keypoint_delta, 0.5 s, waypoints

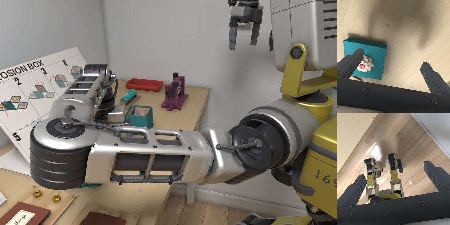R 257 170 874, 0 100 0, 78 0 62, 110. L -174 399 579, 0 100 0, 99 0 12, 109. Base. Camera 462, 0 45 90, 100 0 0

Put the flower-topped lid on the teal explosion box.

R500500500 L450504457499499506501500497 B500500500
